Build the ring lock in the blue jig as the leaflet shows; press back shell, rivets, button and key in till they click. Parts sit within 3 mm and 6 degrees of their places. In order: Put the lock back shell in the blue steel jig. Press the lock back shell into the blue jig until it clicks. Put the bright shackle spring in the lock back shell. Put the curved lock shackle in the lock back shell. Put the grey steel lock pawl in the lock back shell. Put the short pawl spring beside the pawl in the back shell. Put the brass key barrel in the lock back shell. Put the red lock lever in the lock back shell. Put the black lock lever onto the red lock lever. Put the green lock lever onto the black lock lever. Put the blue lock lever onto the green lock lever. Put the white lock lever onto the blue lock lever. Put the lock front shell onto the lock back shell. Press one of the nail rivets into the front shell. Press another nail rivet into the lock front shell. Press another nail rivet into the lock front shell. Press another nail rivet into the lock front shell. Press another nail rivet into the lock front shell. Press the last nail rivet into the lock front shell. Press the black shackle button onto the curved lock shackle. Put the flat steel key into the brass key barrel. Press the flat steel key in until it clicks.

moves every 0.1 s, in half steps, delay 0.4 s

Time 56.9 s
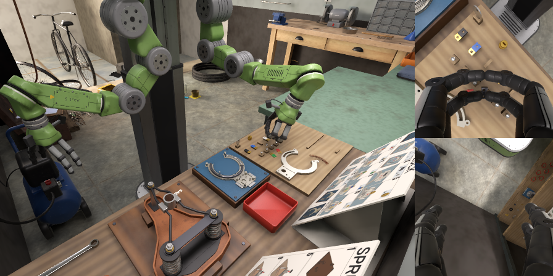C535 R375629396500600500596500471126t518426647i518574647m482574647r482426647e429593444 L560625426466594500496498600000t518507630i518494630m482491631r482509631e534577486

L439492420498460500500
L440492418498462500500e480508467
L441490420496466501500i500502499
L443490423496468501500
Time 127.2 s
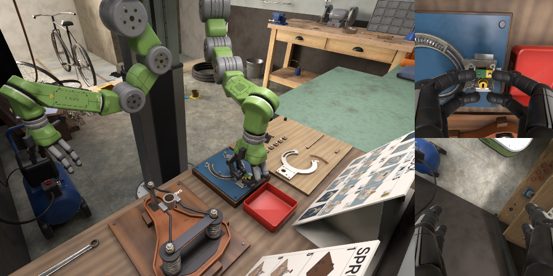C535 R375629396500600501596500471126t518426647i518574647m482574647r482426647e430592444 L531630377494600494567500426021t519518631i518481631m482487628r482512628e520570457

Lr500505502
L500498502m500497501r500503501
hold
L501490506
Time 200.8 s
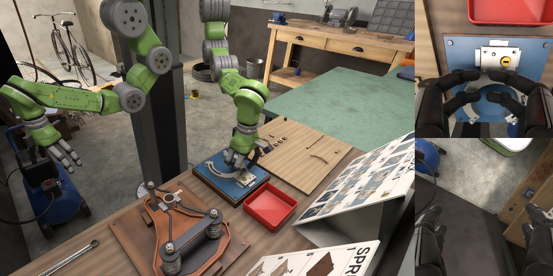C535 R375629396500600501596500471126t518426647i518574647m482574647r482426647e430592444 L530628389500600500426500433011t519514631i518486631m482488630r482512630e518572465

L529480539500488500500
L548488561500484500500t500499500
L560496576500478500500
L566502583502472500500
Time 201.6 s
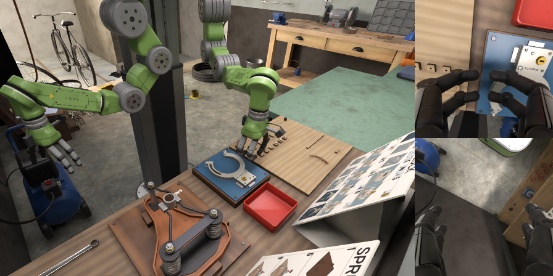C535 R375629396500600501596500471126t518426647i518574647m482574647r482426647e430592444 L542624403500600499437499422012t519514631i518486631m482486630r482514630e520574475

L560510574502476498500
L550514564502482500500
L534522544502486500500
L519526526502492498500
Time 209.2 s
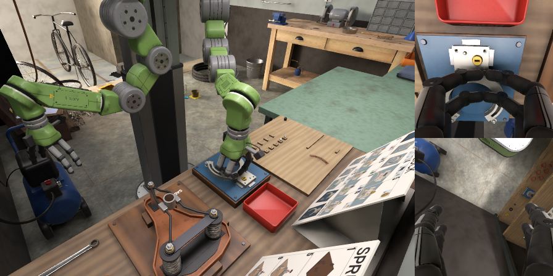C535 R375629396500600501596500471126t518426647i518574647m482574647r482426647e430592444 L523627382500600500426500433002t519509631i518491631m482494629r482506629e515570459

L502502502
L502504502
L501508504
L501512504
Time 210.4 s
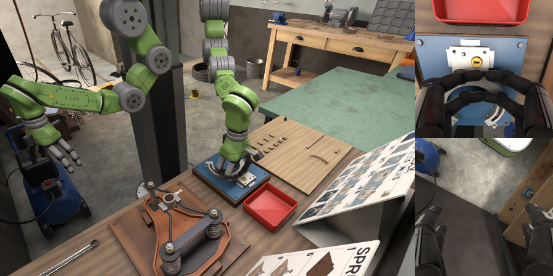C535 R375629396500600500596500471126t518426647i518574647m482574647r482426647e430592444 L523630382500600498426499433002t519509629i518490630m482494629r482506629e515571459

L501496504
L501490504
L501490504
hold
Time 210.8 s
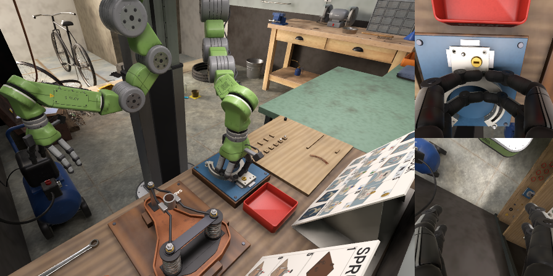C535 R375629396500600500596500471126t518426647i518574647m482574647r482426647e430592444 L523629382501600499426500433002t519509629i518490630m482494629r482506629e515571459

hold
hold
Lt500496497i500505497m500503499r500497499
Lt500499499i500502499m500501500r500499500
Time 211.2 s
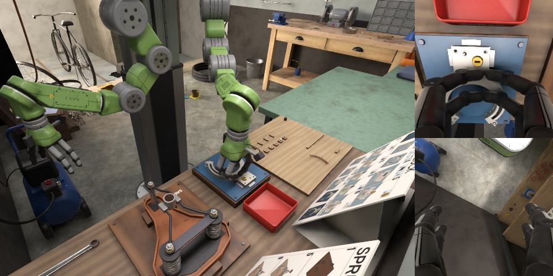C535 R375629396500600501596500471126t518426647i518574647m482574647r482426647e430591444 L523629382500600500426500433001t519509632i518492631m482494629r482506629e515569459

Lt500501500i500499500m500499500r500501500
Lt500502500i500498500
Lt500505500i500493500m500495500r500506500
Lm500494500r500506500
Lt500503499
Lm500497501r500504501
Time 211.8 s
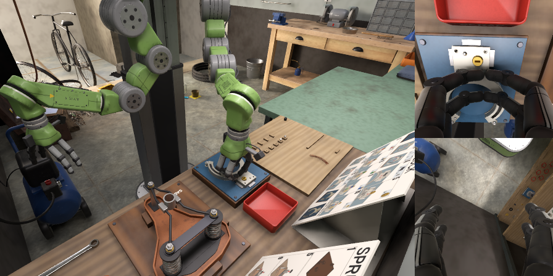C535 R375629396500600501596500471126t518426647i518574647m482574647r482426647e430591444 L523628382500600500426500433001t519509631i518492631m482493630r482507630e515569459

L501496504r500502501
L505486507500498500500
L511478515500494500500
L526478532500486500500
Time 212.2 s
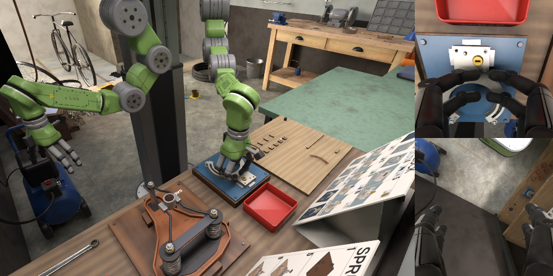C535 R375629396500600501596500471126t518426647i518574647m482574647r482426647e430591444 L523628382500600500426500433011t519514631i518486631m482488630r482512630e515569459

L544486552500478500500
L558494565500470500500
L566500575502462500500
L567504578502456500500
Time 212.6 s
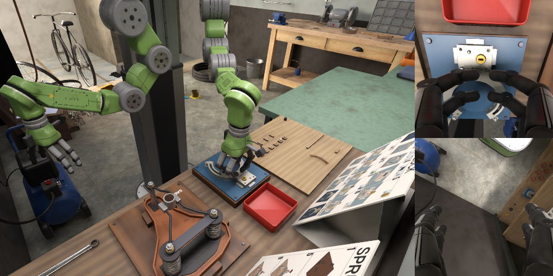C535 R375629396500600501596500471126t518426647i518574647m482574647r482426647e430591444 L524626383500600500427500431012t519514631i518486631m482486631r482514631e515568460

L568504576502454498500
L568504576502454498500
L567504578502452500500
L567504578502452500500
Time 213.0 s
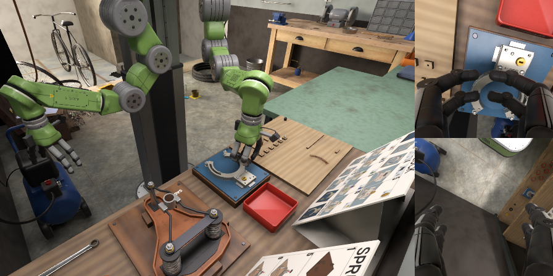C535 R375629396500600501596500471126t518426647i518574647m482574647r482426647e430591444 L535624396500600499444499417012t519514631i518486631m482486631r482514631e519573471

L567504578502454500500
L566504575502458498500
L564506573502462498500
L556508563502468500500
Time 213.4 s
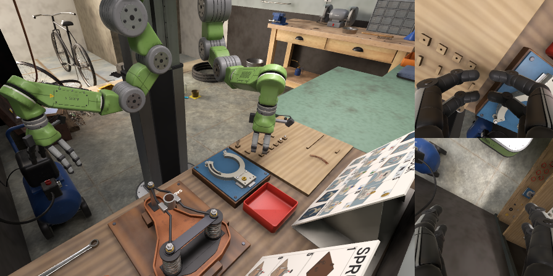C535 R375629396500600501596500471126t518426647i518574647m482574647r482426647e430591444 L550625412500600499476499403012t519514631i518486631m482486631r482514631e522577483

L546514553502476500500
L531520537500484498500
L516524522500490498500
L506516509
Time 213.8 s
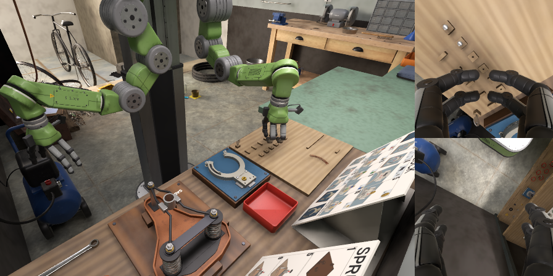C535 R375629396500600501596500471126t518426647i518574647m482574647r482426647e430591444 L565626428500600499508499400012t519514631i518486631m482486631r482514631e525580492

hold
L500500502
hold
hold
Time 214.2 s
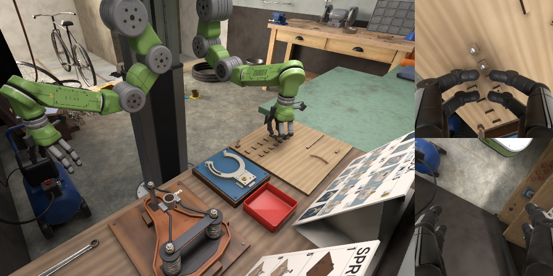C535 R375629396500600500596500471126t518426647i518574647m482574647r482426647e430591444 L572630436500600500521500402012t519514631i518486631m482486631r482514631e526583496

hold
L500502502m500499500r500501500
L498506502
L498508502
L500508502
L500508502
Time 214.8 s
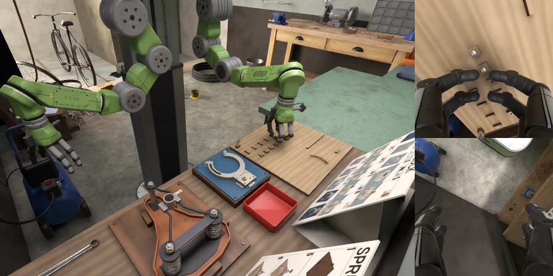C535 R375629396500600501596500471126t518426647i518574647m482574647r482426647e430591444 L572631436500600500521500402012t519514631i518486631m482486631r482514631e526583496

L500508502
L500506502
L500504502
hold
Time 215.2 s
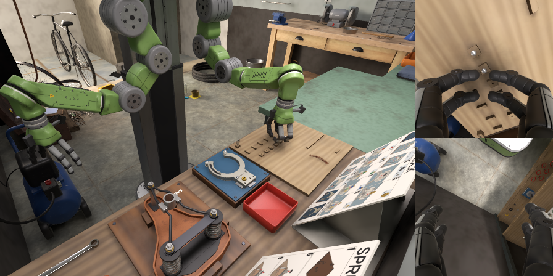C535 R375629396500600501596500471126t518426647i518574647m482574647r482426647e430591444 L572633436500600500521500402012t519515631i518486631m482486631r482515631e525584496

hold
hold
Lt500495500i500505500m500505500r500495500
hold
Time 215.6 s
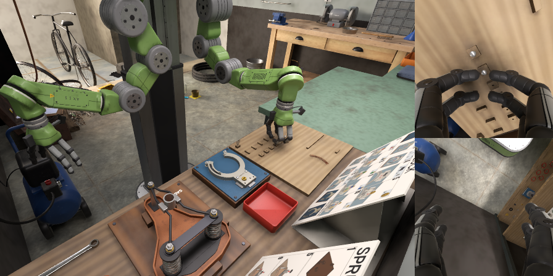C535 R375629396500600501596500471126t518426647i518574647m482574647r482426647e430591444 L572634436500600500521500402012t519515631i518486631m482486631r482515631e525585496

Lt500495500i500505500m500505500r500495500
Lt500496500i500506500m500505500r500495500
Lt500497500i500506500m500505500r500495500
Lt500501500i500501500m500505500r500495500
Lt500499498i500504497m500502498r500498498
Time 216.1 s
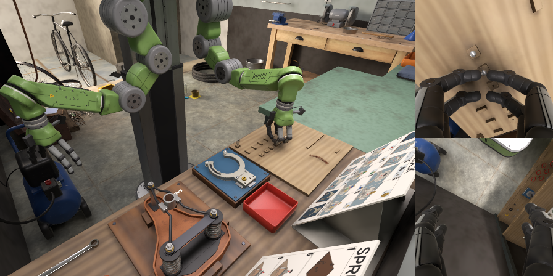C535 R375629396500600501596500471126t518426647i518574647m482574647r482426647e430591444 L572634436500600500521500402004t519510631i518490631m482489631r482511631e525585496

Lt500497496i500506495m500504496r500496496
L500492500500498502500t500496497i500505496
L498474498t500495498i500507497m500505498r500495498
L488464481500490500500m500504498
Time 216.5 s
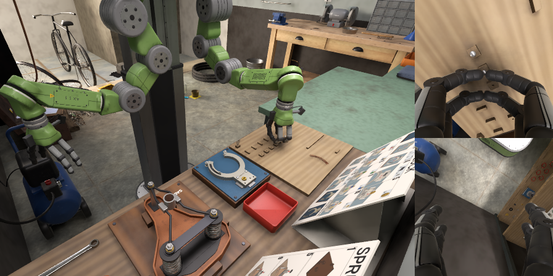C535 R375629396500600500596500471126t518426647i518574647m482574647r482426647e430591444 L572634436500600500521500402002t519510632i518492632m482493631r482507631e525585496

L470466451500478500500
L458474426500468500500i500507496
L449482412500460500500
L446486407500454500500
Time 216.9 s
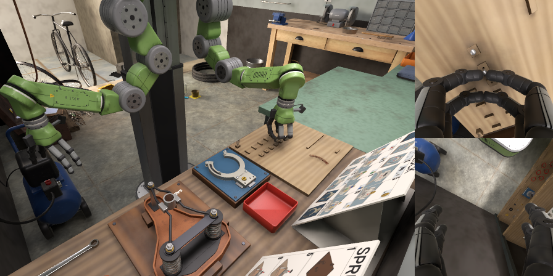C535 R375629396500600500596500471126t518426647i518574647m482574647r482426647e430591444 L572631435500600500523500403002t519510631i518491631m482494630r482506630e526583496

L446486407500450500500
L446488407498448500500
L446488407498446500500
L446486409498448502500
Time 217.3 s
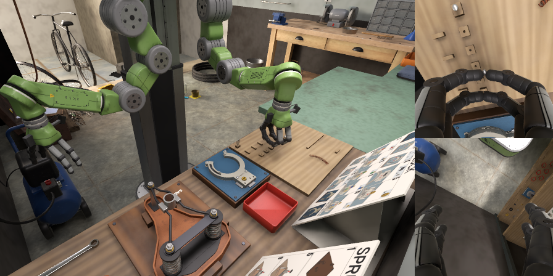C535 R375629396500600500596500471126t518426647i518574647m482574647r482426647e430591444 L562626419500600501548501412002t519510631i518492632m482494630r482506630e526581486

L446486409496450501500
L451490414496456499500
L457494423498466500500
L465502442498474502500
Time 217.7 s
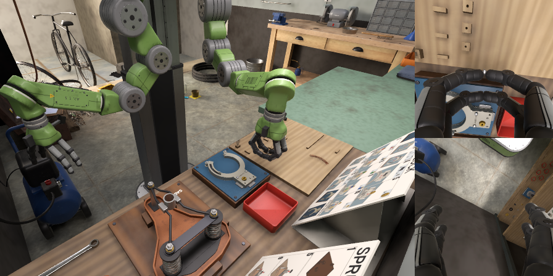C535 R375629396500600500596500471126t518426647i518574647m482574647r482426647e430591444 L550624398500600502578501438002t519510631i518492632m482494630r482506630e526578470

L477514463496482501500
L490516481496490499500
L497508493
hold
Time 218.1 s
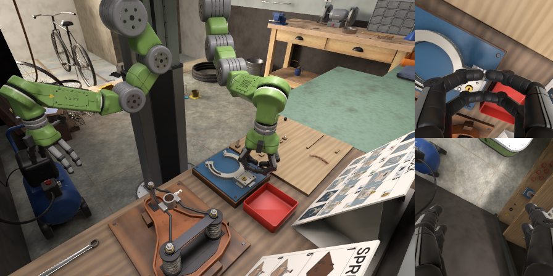C535 R375629396500600501596500471126t518426647i518574647m482574647r482426647e430591444 L539622379500600502593501463002t519510631i518492632m482494630r482506630e523571455

hold
L501502504
L501504504
L501504504
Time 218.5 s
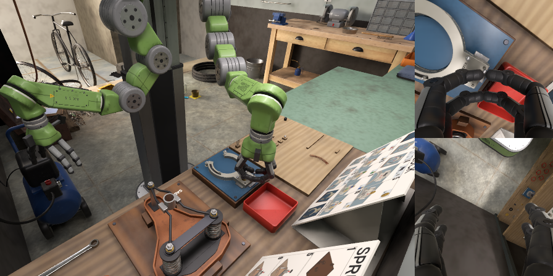C535 R375629396500600500596500471126t518426647i518574647m482574647r482426647e430591444 L537625375500600501595500470002t519510631i518492632m482494630r482506630e522569450

L501504504
L500504502
L500504502
L500504502
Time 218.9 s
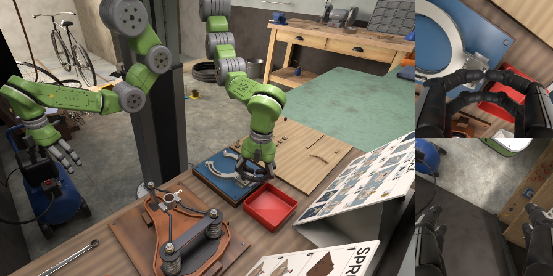C535 R375629396500600501596500471126t518426647i518574647m482574647r482426647e430591444 L537626375500600500595500470002t519510631i518492632m482494630r482506630e522570451

hold
hold
L501500504
hold
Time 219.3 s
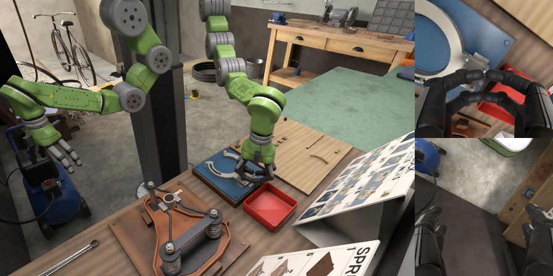C535 R375629396500600501596500471126t518426647i518574647m482574647r482426647e430591444 L537627375500600500595500470002t519510631i518492632m482494630r482506630e522570451

hold
L500502502
L500506502
L500508502
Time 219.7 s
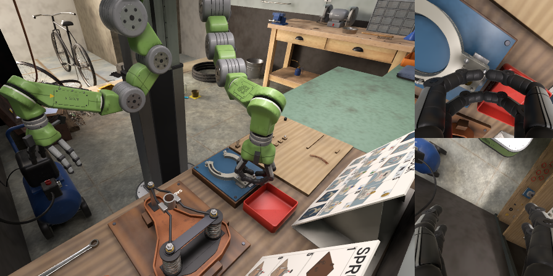C535 R375629396500600501596500471126t518426647i518574647m482574647r482426647e430591444 L537627375500600500595500470002t519510631i518492632m482494630r482506630e522570451

L500510502
L499514504
L499520504
L499526504
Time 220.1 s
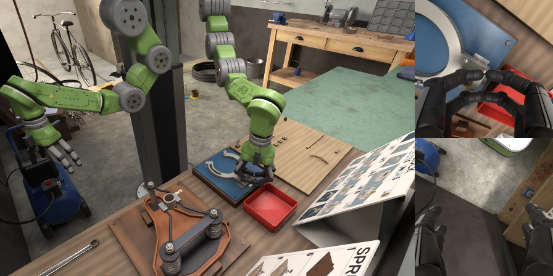C535 R375629396500600501596500471126t518426647i518574647m482574647r482426647e430591444 L537629375500600500595500470002t519509631i518491632m482494630r482506630e522570451

L499528504
L499526504
L499524504
L499514504
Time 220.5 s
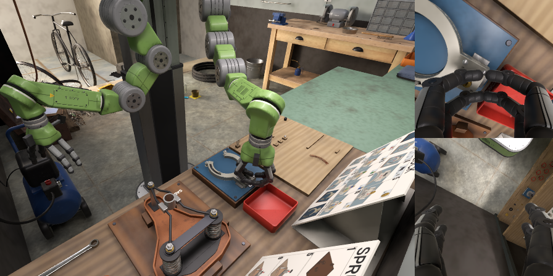C535 R375629396500600500596500471126t518426647i518574647m482574647r482426647e430591444 L537629375500600500595500470002t519509630i518491630m482494630r482506630e522570450

L499504504
L499496504
L499492504
L499492504
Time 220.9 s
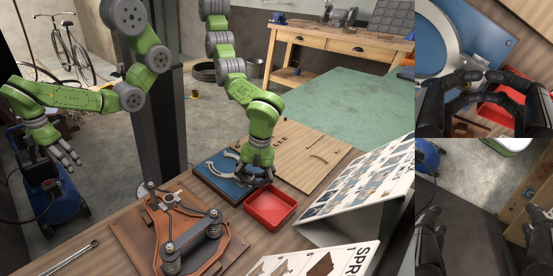C535 R375629397500600500596500471126t518426647i518574647m482574647r482426647e430591444 L537630375500600500595500470003t519509629i518490629m482494630r482506630e522570450

hold
hold
hold
Lt500496497i500505496m500503498r500497498
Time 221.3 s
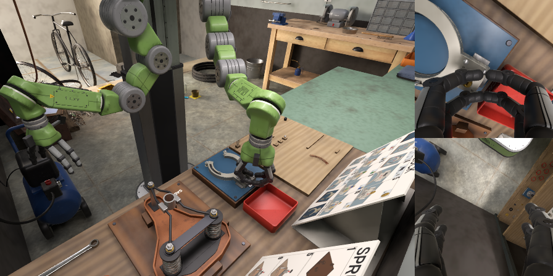C535 R375629396500600501596500471126t518426647i518574647m482574647r482426647e430591444 L537629375500600501595500470002t519509631i518491632m482494630r482506630e522571451

Lt500499499i500502499m500501499r500499499
Lt500501500i500499500m500499500r500501500
Lt500502500i500498500m500499500r500501500
Lt500503500i500497500m500498500r500502500
Lt500505500i500494500m500494500r500506500
Lt500503499i500495499r500506500
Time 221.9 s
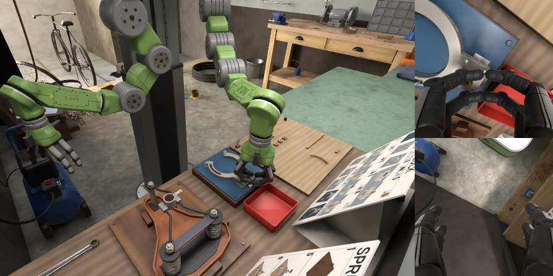C535 R375629396500600501596500471126t518426647i518574647m482574647r482426647e430591444 L537628375500600500595500470002t519510632i518492632m482493630r482506630e522571451

Li500497499r500505500
hold
Lm500499500
L501496504
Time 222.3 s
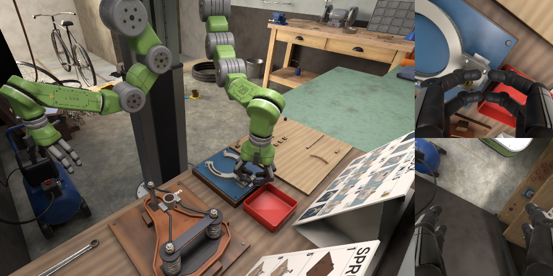C535 R375629396500600501596500471126t518426647i518574647m482574647r482426647e430591444 L537628375500600500595500470010t519514632i518488632m482490630r482510630e522571451

L504486509
L511476517500498500500
L527478538500492500500
L544486560500488500500
L555496579500484500500
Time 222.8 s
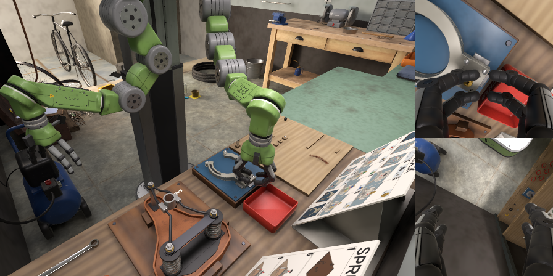C535 R375629396500600501596500471126t518426647i518574647m482574647r482426647e430591444 L537628375500600500595500470012t519514631i518486631m482487630r482513630e522571451

L560500586500482500500
L561504587502478500500
L563504587502476500500
L563504587502478500500
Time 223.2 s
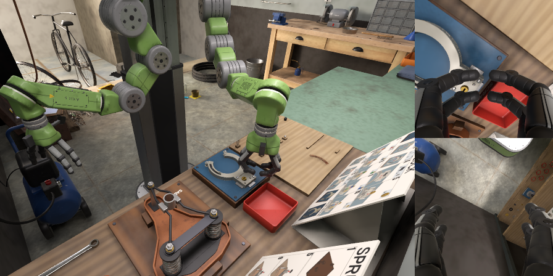C535 R375629396500600501596500471126t518426647i518574647m482574647r482426647e430591444 L542624383500600500597500474012t519514631i518486631m482486630r482513630e524574457

L563504587502478500500
L563504589502476500500
L561504588502476500500
L561506587502478498500
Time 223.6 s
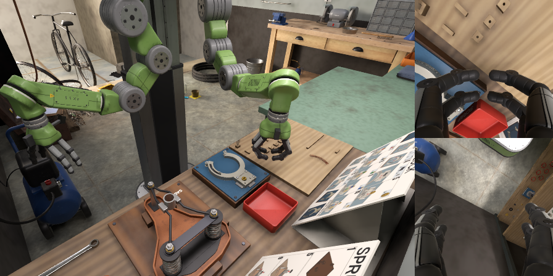C535 R375629396500600501596500471126t518426647i518574647m482574647r482426647e430591444 L556624401500600499599500490012t519514631i518486631m482486630r482513630e528582471

L560506582502482498500
L554508575502484500500
L544512562502488500500
L530522543502492500500
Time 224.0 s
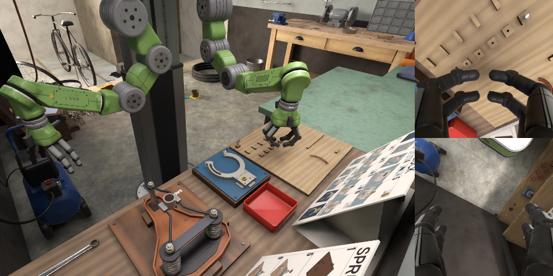C535 R375629396500600501596500471126t518426647i518574647m482574647r482426647e430591444 L569625420500600499600500507012t519514631i518486631m482486630r482513630e531586483

L517526524502494500500
L508516512
L501504504500500498500
hold
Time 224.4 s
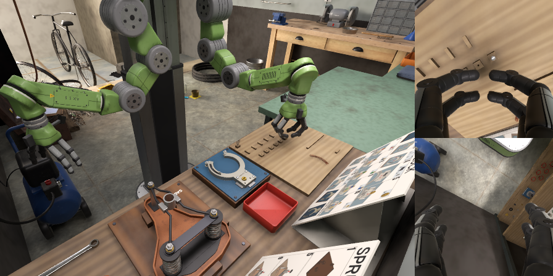C535 R375629396500600500596500471126t518426647i518574647m482574647r482426647e430591444 L581627435500600499598500519012t519514631i518486631m482486630r482513630e532588491

hold
L498502502m500499500r500501500
L498508500
L498508500
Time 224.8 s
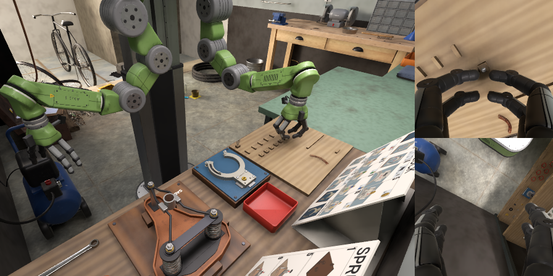C535 R375629396500600501596500471126t518426647i518574647m482574647r482426647e430591444 L584631438500600500598500521012t519514631i518486631m482486630r482514630e533590492

L498508502
L500508502500498500500
L500506502
L500504502
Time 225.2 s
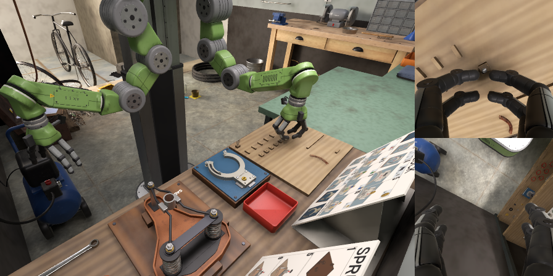C535 R375629396500600500596500471126t518426647i518574647m482574647r482426647e430591444 L583632438500600500598500521012t519514631i518486631m482486630r482514630e532590492

L499506504
hold
L500500502
hold
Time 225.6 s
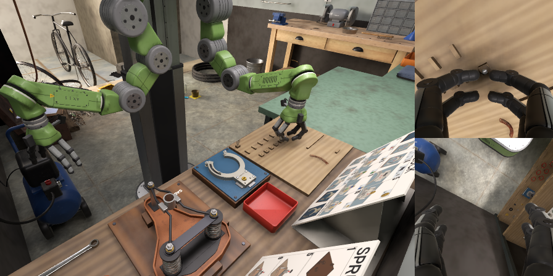C535 R375629396500600500596500471126t518426647i518574647m482574647r482426647e430591444 L583634438500600500598500522012t519514631i518486631m482486630r482514630e532591492

hold
Lt500497500i500503500m500503500r500498500
Lt500495500i500505500m500505500r500495500
Li500505500
Lt500496500i500506500m500505500r500495500
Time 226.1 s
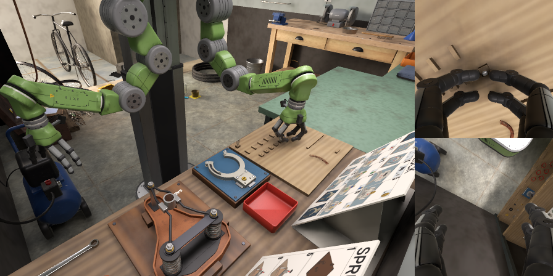C535 R375629396500600500596500471126t518426647i518574647m482574647r482426647e430591444 L583634438500600500598500522012t519514631i518486631m482486630r482514630e532591493

Lt500496500i500506500m500505500r500495500
Lt500501500i500501499m500505500r500495500
Lt500500499i500502498m500501500r500499500
Lt500498498i500505496m500502498r500498498
L500496502t500496498i500506497m500504497r500496497
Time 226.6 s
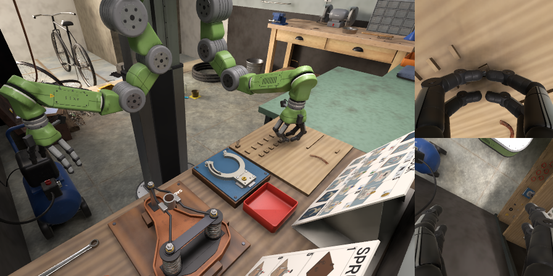C535 R375629396500600500596500471126t518426647i518574647m482574647r482426647e430591444 L583634438500600500598500522003t519510631i518490631m482490630r482510630e532591493

L498482500500502500500
L493468494500504500500i500507497
L477466473500508500500
L457472450500514500500
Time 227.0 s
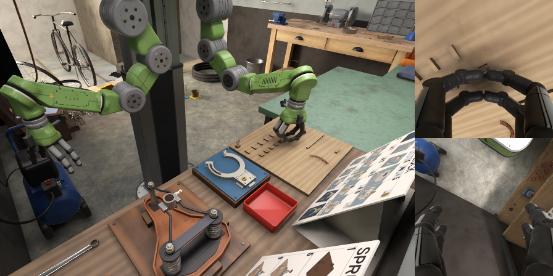C535 R375629396500600501596500471126t518426647i518574647m482574647r482426647e430591444 L583634438500600500598500522002t519510631i518491631m482493631r482507631e532591493

L445480431500520500500
L437488421500524500500
L435488419500526500500
L435490421498528502500e488480452
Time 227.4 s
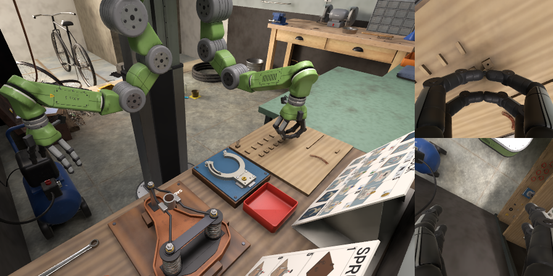C535 R375629396500600500596500471126t518426647i518574647m482574647r482426647e430591444 L581629435500600500598500519002t519510631i518492631m482494630r482506630e532589491

L435490421498530502500e486480452
L434490423498530502500e486480448
L435490421498530500500e484478448
L437490421498530500500
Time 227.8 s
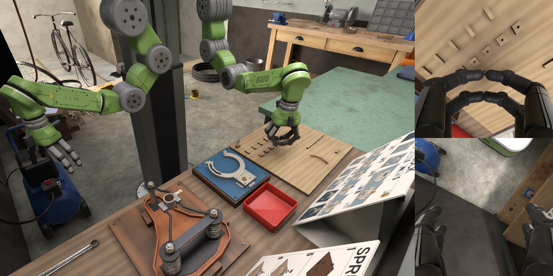C535 R375629396500600501596500471126t518426647i518574647m482574647r482426647e430591444 L568626419501600501600499502002t519510631i518492632m482494630r482506630e530585482

L437490421498530502500
L437490421498530502500
L437490421498528500500
L440490424496524499500
